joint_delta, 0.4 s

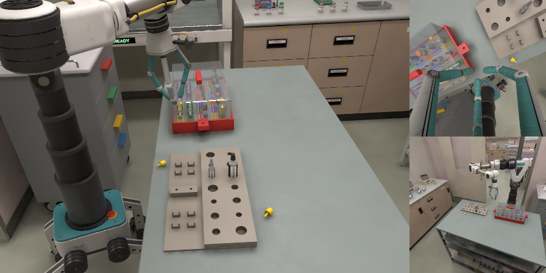R joints 68 87 -70 129 -96 82 27, 352 -317 159, 13 4 -99, -96 -25 -13, 23, tips 0 -17 199, 18 10 198, -13 8 198. Torso joints 462. Base. Camera 151 -1183 629, 26 78 -57, 94 -34 -4

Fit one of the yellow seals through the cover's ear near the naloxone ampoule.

R498721404529520337319505t500497501i500499501m496502501 T499 B500500500
